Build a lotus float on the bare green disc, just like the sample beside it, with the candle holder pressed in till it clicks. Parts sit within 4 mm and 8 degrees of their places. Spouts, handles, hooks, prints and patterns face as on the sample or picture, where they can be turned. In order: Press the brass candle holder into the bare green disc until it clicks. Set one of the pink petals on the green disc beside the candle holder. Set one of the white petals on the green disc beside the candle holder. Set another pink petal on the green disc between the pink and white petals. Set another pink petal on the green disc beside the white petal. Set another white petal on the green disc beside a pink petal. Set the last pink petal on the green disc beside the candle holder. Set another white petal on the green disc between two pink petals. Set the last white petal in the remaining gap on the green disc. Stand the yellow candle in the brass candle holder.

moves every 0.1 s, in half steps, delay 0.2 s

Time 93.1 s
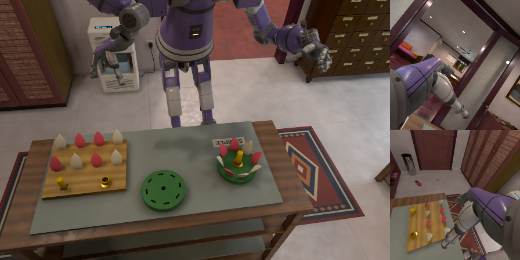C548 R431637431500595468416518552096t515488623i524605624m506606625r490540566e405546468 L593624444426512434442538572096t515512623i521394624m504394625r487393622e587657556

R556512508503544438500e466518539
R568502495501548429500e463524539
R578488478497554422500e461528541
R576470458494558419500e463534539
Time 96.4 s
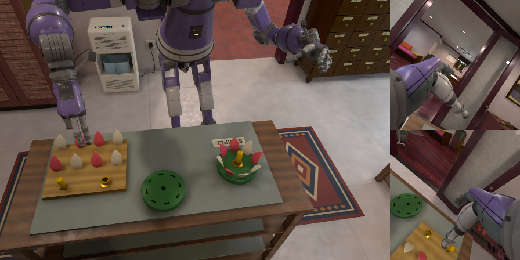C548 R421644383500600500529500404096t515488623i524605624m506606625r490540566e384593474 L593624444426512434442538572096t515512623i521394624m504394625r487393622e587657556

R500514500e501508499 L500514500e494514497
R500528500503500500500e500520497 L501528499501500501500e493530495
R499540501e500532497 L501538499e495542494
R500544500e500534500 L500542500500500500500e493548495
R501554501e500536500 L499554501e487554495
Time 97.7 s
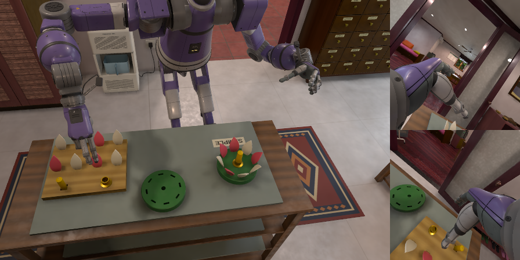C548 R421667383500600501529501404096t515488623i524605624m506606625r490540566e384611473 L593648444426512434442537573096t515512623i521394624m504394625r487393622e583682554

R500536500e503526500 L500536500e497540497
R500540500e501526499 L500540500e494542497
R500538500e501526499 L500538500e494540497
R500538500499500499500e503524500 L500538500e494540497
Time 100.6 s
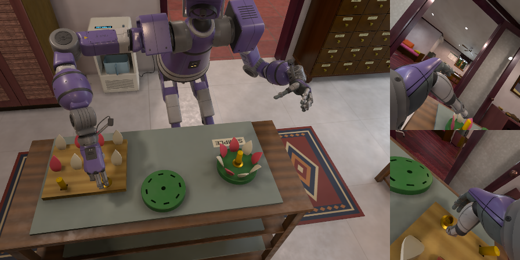C548 R422708381500600500529500404040t515520624i524575626m506575626r490540566e386631467 L593666444426512434442538572096t515512623i521394624m504394625r487393622e582702552

R500520500t500508500i500494500m500495500
R500512500t500501499i500497499m500498499
Rt502515495i499492497m500494497r500500498 L500500500
Rt503527489i498486495m500488494r500500497
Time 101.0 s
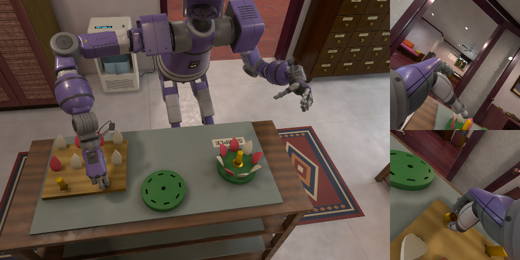C548 R422713381500600499529499404022t515527625i524564626m506564626r490540566e386633466 L593666444426512434442538572096t515512623i521394624m504394625r487393622e582702552

Rt504532487i498484494m500487494r500500497
Rt504532486i497484494m499487494r500500497
Rt504532487r500500497
Rt504530488i497485495
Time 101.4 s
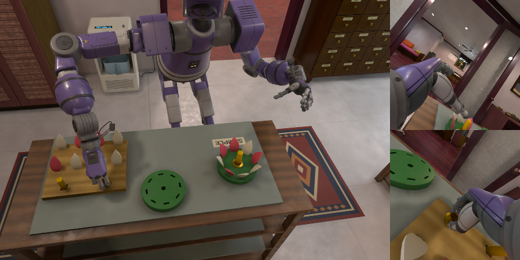C548 R422713382500600499529499404019t515529624i525563625m506563624r490540563e386633466 L593666444426512434442538572096t515512623i521394624m504394625r487393622e582702552

Rt504527489i498486495m500489495r500500497
R500494500t503526490m501490496
R500482500t503525491i498487496r500501497
R507464499t503523492m500490496
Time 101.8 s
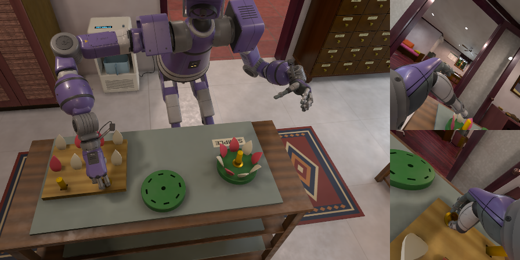C548 R422713382500600499530500404019t515529624i524563625m505563624r490540559e386633466 L593666444426512434442538572096t515512623i521394624m504394625r487393622e582702552

R520452498500498500500t503522492i497488496m499490496r500501498
R551458494500494500500t503521493m499491496r500501499
R581478491500492500500t502520493r500501499
R600492488500488500500i498488496m500492497r500501499
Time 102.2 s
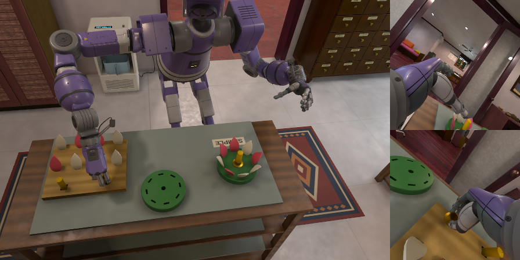C548 R425706381499600500530500405019t515529623i524564625m506563624r490541557e386632466 L593666444426512434442538572096t515512623i521394624m504394625r487393622e582702552

R605494488500484500500r500501499
R608496488500482500500
R610496487499480499500
R607496487499482499500e547566444
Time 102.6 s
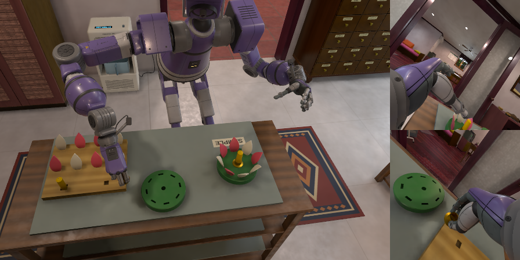C548 R446704379500600500540500408020t516529623i524564625m506563625r490543556e391647458 L593666444426512434442538572096t515512623i521394624m504394625r487393622e582702552

R604496489500484500500e552554442
R588502490500488500500
R564510493500492500500
R536516497
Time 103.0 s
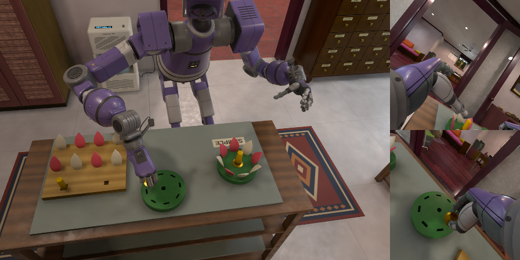C548 R469703377500600500551500414020t516529623i524564625m506563625r490543556e401659446 L593666444426512434442538572096t515512623i521394624m504394625r487393622e582702552

R511516498
R500512500
hold
hold
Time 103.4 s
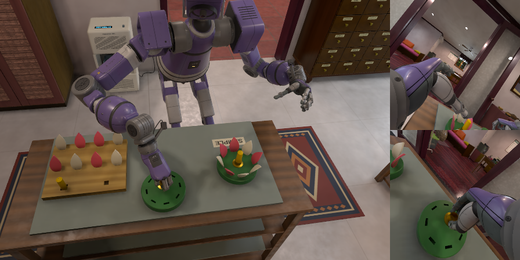C548 R475706376500600500553500415020t516529623i524564625m506563625r490543556e404663444 L593666444426512434442538572096t515512623i521394624m504394625r487393622e582702552

R499506501497500497500
R499510501496500496500
R497512500t501521493i498487495m500491496
R499510499
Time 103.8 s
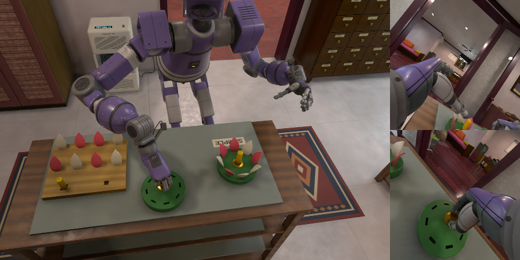C548 R475707376501600498553498415020t516529623i524564625m506563625r490543556e403663445 L593666444426512434442538572096t515512623i521394624m504394625r487393622e582702552

R500514500
R501514501
R500510500t502524492i498487496
Rt502524491m500490496
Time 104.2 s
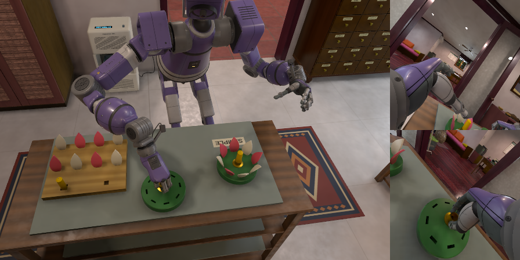C548 R475710376502600498553497415020t515529624i524563625m506563624r490543556e403664446 L593666444426512434442538572096t515512623i521394624m504394625r487393622e582702552

Rt502525491i498486496
R500504500t502524491
hold
R500510500
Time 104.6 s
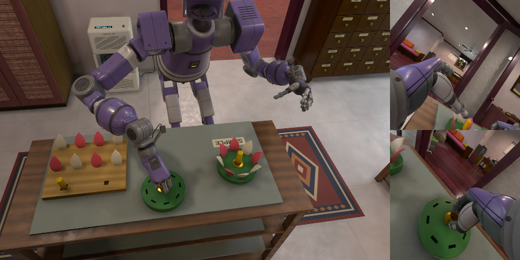C548 R475710376502600498553497415019t515529623i524563625m506563624r490543556e404664446 L593666444426512434442538572096t515512623i521394624m504394625r487393622e582702552

R500516500t502523492i498487495m500491496
R500520500
R499524501
R500526500
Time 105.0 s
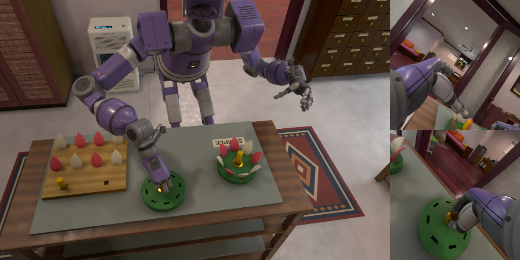C548 R475711376502600497553497415019t515529623i524563625m506563624r490543556e404664446 L593666444426512434442538572096t515512623i521394624m504394625r487393622e582702552

R499528501t503525491m500491497
R499528501501500501500t504527490i498487496m500489496
Rt504528489m500488495
Rt504529489i497486495
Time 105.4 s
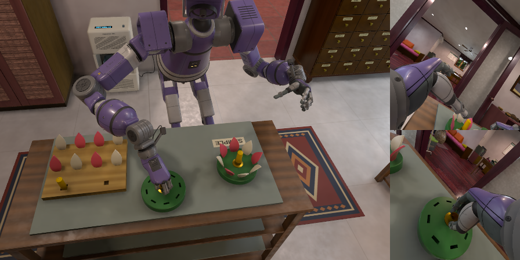C548 R475712376502600496553496415019t515529623i524563625m506563624r490543556e404665446 L593666445426512434442538572096t515512623i521394624m504394625r487393622e582702552

hold
R499526501t502522493i498489497m499491497
R500514500t501508498i500496499m500497499
R500500500t500499500i501500500m500501500
R500488500t500499500i500501500
R499476501t500499500i500502500m500502500
R499448501t500498500i500502500m500502500
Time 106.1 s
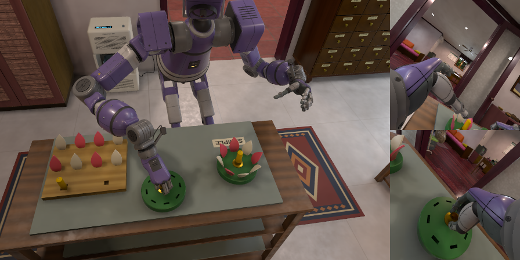C548 R475712376502600498553497415022t515527623i525564625m506564624r490543556e404664446 L593666444426512434442538572096t515512623i521394624m504394625r487393622e582702552

R496426501i500502500m500502500
R481422506499502499500i500503500m500503500r500499503
R463434512496502498500i499503500m500503500r500498506
R432456521494504497500t500499501i499503500m500503501r500497507
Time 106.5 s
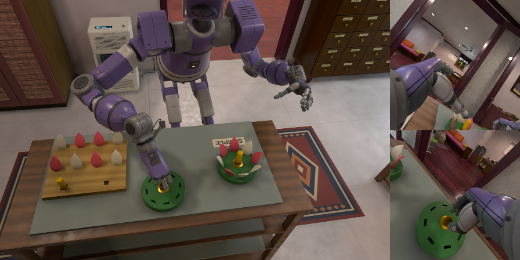C548 R474700376502600497553496415027t515525623i525566625m506566624r490543556e402659446 L593666444426512434442538572096t515512623i521394624m504394625r487393622e582702552

R408478527493506495500r500498506
R397494532492508494500r500500505
R397502532489510494500r500500503
R394506532486512494500e473374581
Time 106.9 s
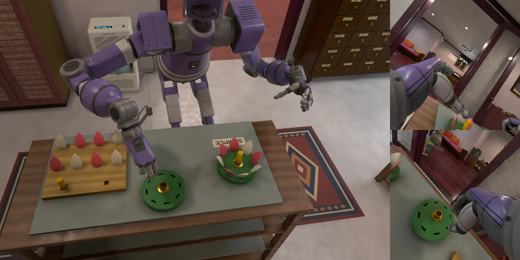C548 R459692380504600492549491414031t514524624i524570625m506570625r490540563e389642460 L593666444426512434442538572096t515512623i521394624m504394625r487393622e582702552

R395506530485514492500
R394504532482516492500
R394506534481516491500
R398504533479516492500
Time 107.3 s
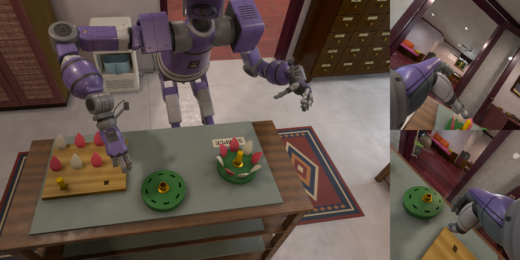C548 R436693387508598481540479411031t514524624i524570625m506570625r490540566e385619476 L593666444426512434442538572096t515512623i521394624m504394625r487393622e582702552

R402506532479516492500
R398510533480518493500
R398510533482516495500
R399510532483514496500
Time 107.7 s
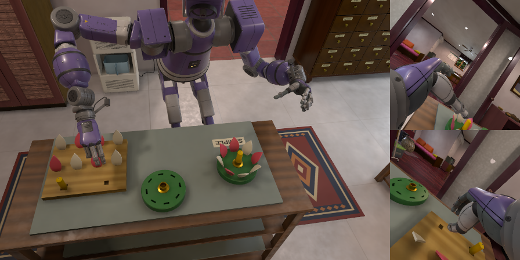C548 R414693393511593464528463411031t514524624i524570625m506570625r490540566e382624496 L593666444426512434442538572096t515512623i521394624m504394625r487393622e582702552

R398510533486512496500
R398508533487510498500
R399506529490508498500
R403512524492508500500
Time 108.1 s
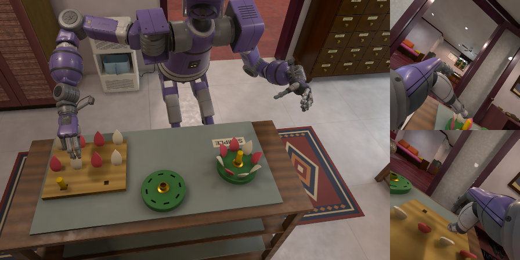C548 R393695399510588453518452414031t514524624i524570625m506570625r490540566e383630508 L593666444426512434442538572096t515512623i521394624m504394625r487393622e582702552

R416520517494506500500
R444522507
R475520499
R493512495
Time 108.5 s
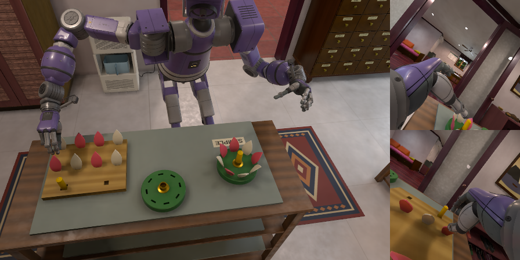C548 R373698404509585447513447416031t514524624i524570625m506570625r490540566e383631507 L593666444426512434442538572096t515512623i521394624m504394625r487393622e582702552

hold
hold
R502516493497500500500t501503500i500499500m500498500
R504532483t501505500i500496500m500495500
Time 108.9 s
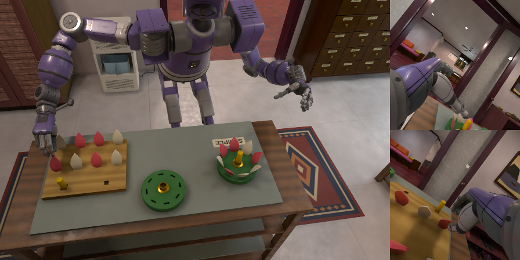C548 R372700403508585447513447416031t514524624i524570625m506570625r490540566e382632506 L593666444426512434442538572096t515512623i521394624m504394625r487393622e582702552

R504538478t500505500
R502534479t500505500i500496500m500495500
R501526483t500504500i500496500m500495500
R502520487t500504500i500496500m500495500
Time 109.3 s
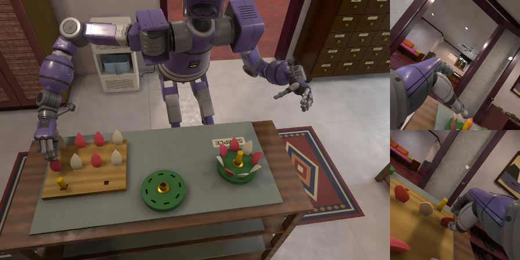C548 R372706400509584446513446417022t515528624i524566625m506565625r490540566e382638501 L593666444426512434442538572096t515512623i521394624m504394625r487393622e582702552

Rt500504500i500496500m500495500
Rt500504500i500496500m500495500
R500500500t500504500i500496500m500495500
Rt500504500i500496500m500495500
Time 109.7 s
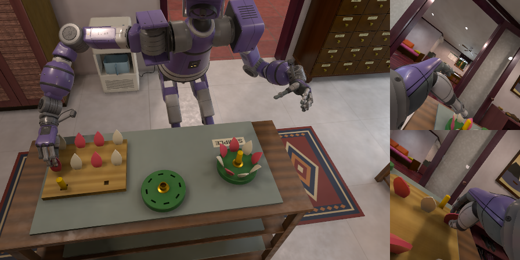C548 R373710398509584446513446417012t515533624i524562625m506559625r490540566e382640499 L593666444426512434442538572096t515512623i521394624m504394625r487393622e582702552

Rt500504500i500496500m500495500
R500498500t500505500i500496500m500495500
R500488500t500499500i500495500m500500499
R503476500t500499499i500495500
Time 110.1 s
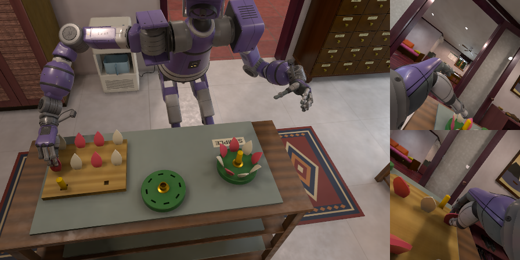C548 R373710397509584446513446417004t515537625i524557625m506554626r490540566e382640499 L593666444426512434442538572096t515512623i521394624m504394625r487393622e582702552

R510456499t500504499i500498500m500497499
R524444497500496500500t501519494i498495498m499491497r500500499
R554452491501490501500t504532487i497490495m499485493r500500497
R583472487503484500500t505540479i496483491m498481489
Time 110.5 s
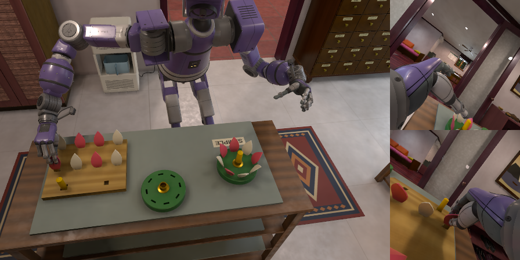C548 R374703397509584446513446417003t515536625i524553626m507554626r490540566e382635502 L593666444426512434442538572096t515512623i521394624m504394625r487393622e582702552

R601486484501478499500t505537480r500500497
R601496484503472500500t504537480i497482491m495481489r500500497
R606500482503466500500i499480490
R606500482503462500500r500500497
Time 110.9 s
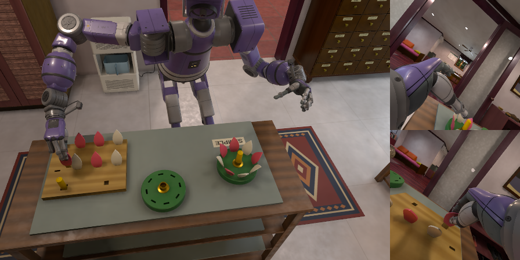C548 R392697395515585449524447419000t516540624i519555625m506552625r490540562e382631499 L593666444426512434442538572096t515512623i521394624m504394625r487393622e582702552

R606500482504460502500
R606500482504460502500t503537480i495483492r500501497
R606500482503460503500
R604500481501460501500
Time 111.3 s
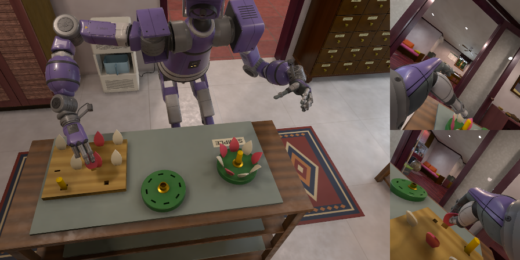C548 R415697392527587458547450427000t516539625i525553625m507552626r490540559e382628487 L593666444426512434442538572096t515512623i521394624m504394625r487393622e582702552

R603500482501462501500r500501499
R603498482503464503500
R606498482503470503500
R603500482501476501500m497481488r500501499
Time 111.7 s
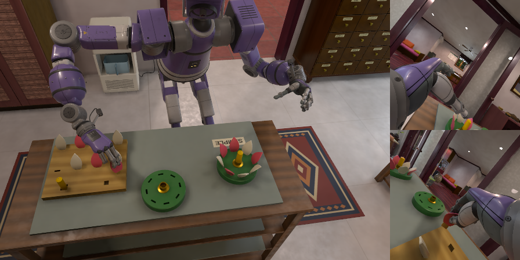C548 R438697389536588468566452443000t516539625i524554625m507552626r490541557e384630474 L593666444426512434442538572096t515512623i521394624m504394625r487393622e582702552

R581506486500484500500
R559512490500488500500
R529516496
R511518498
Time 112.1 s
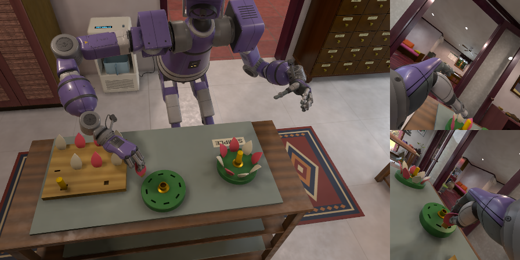C548 R457698386539589475575453453000t516539625i524554625m507552626r490543556e387638464 L593666444426512434442538572096t515512623i521394624m504394625r487393622e582702552

R500512500
hold
hold
hold
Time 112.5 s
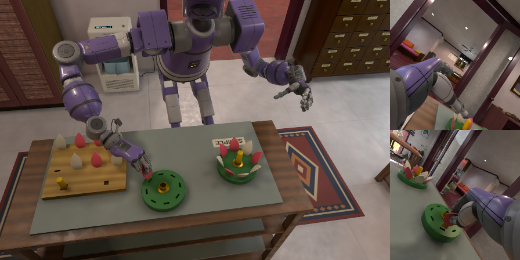C548 R459701385540588476576453455000t516539625i524554625m507552626r490543556e387639463 L593666444426512434442538572096t515512623i521394624m504394625r487393622e582702552

R499504499496494498500
R497508500492490497500
R499508501492490497500
R499506501492492497500
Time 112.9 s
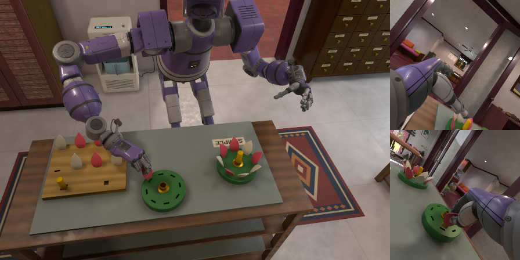C548 R459702385541588475577452458000t516539625i524554625m507552626r490543556e388640463 L593666444426512434442538572096t515512623i521394624m504394625r487393622e582702552

R500508500
R500512500
R500514500
R500516500t502537480i496484492m497481487r500501500
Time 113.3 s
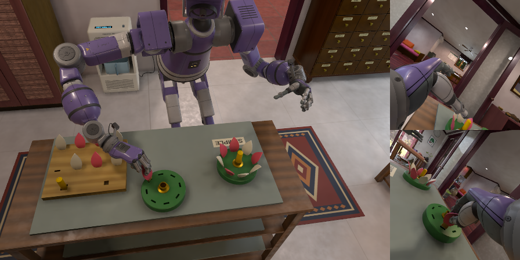C548 R459703385544586473578449464000t516539625i524554625m507552626r490543556e388641462 L593666444426512434442538572096t515512623i521394624m504394625r487393622e582702552

R500516500
R500516500
R500514500i493487494
hold
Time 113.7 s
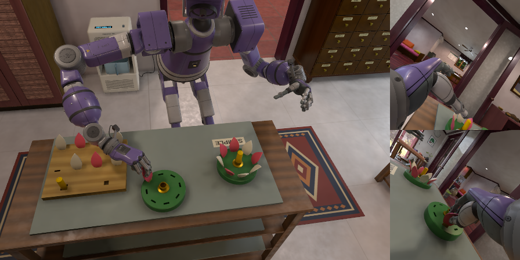C548 R459706385544585473578448464000t516539625i528553625m507552625r490543556e388643461 L593666444426512434442538572096t515512623i521394624m504394625r487393622e582702552

hold
Ri495484493
hold
R501516499
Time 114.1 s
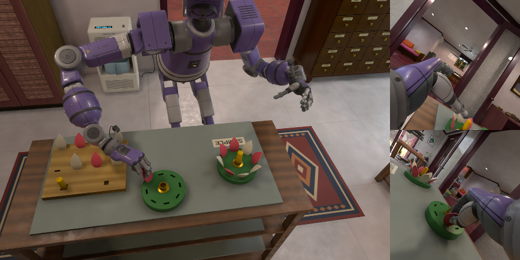C548 R459706385544585473578448464000t515539624i524554625m507553625r490544556e388643461 L593666444426512434442538572096t515512623i521394624m504394625r487393622e582702552

R500524497
R499522499
hold
hold
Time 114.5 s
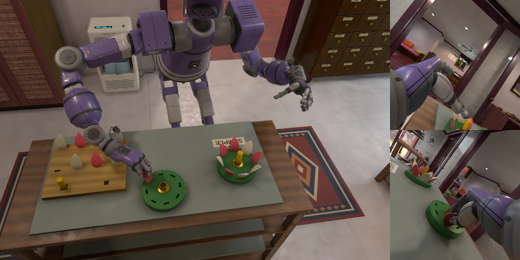C548 R459708385545585473577448464000t516539624i526553625m507553625r490544556e389644461 L593666444426512434442538572096t515512623i521394624m504394625r487393622e582702552

R500508500t502528487i495488495m498484491
R500498500t500510497i498496499m499494498
R497488503t500499500i500501500m500501500
R493476504t500499500i501501500
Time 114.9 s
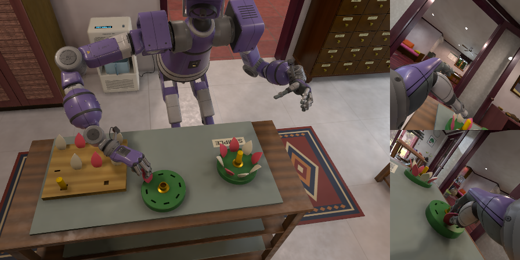C548 R459708385544585473578448464000t516539625i526554625m506553625r490544556e389643461 L593666444426512434442538572096t515512623i521394624m504394625r487393622e582702552

R484452509499498501500t500499499i501502499m500502499
R478434515500494503500t500499499i501503499m500503499
R480434513501482507500t500497499i500506500m500507500r500499501
R484446509502472514500t500492499i500510500m500511500r500498505
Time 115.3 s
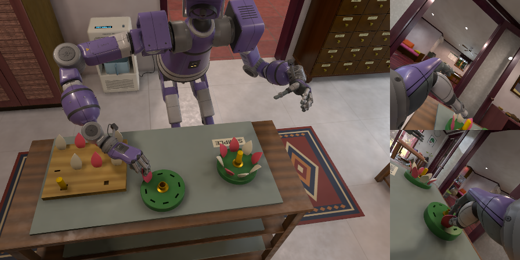C548 R457701387544586473578449464005t516534625i526555625m507554625r490544556e387637465 L593666444426512434442538572096t515512623i521394624m504394625r487393622e582702552

R487470506502466517500t500489500i498512501m500513501r500499505
R490488504502466517500r500499505
R493498504501466518500t500495500i498505500m500505500r500499505
R493500507499466520500r500499504
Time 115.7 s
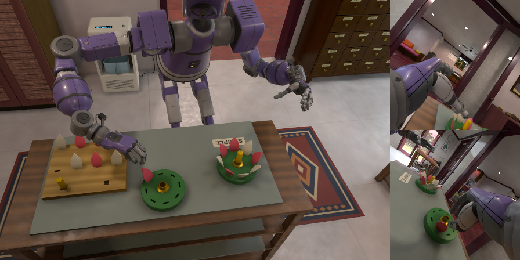C548 R453691389539590483589458482026t516526624i526567625m507567625r490542560e387638463 L593666444426512434442538572096t515512623i521394624m504394625r487393622e582702552

R490502509498464518500r500499503
R487502509498464518500r500499502
R487502512495466518500
R485502513495464518500e511504479
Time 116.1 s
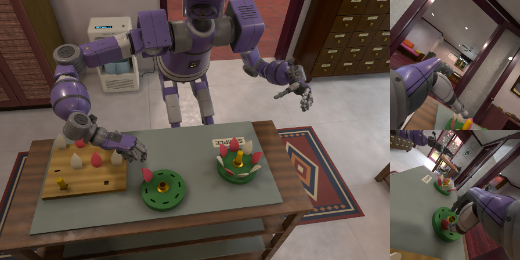C548 R451692391530595491595470506031t515523624i524570625m507570625r490541565e390643458 L593666444426512434442538572096t515512623i521394624m504394625r487393622e582702552

R482502516494464517500
R481502517491466517500
R476504522491466517500
R475504523491464517500
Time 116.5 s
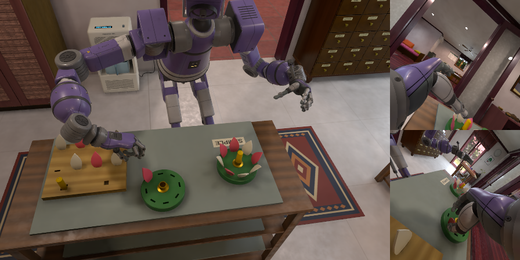C548 R447692394520598493593484532032t515523624i524570625m507570625r490540566e392643455 L593666444426512434442538572096t515512623i521394624m504394625r487393622e582702552

R472506526489464515500
R470506527488464514500
R469504528488466514500
R466506528487464512500
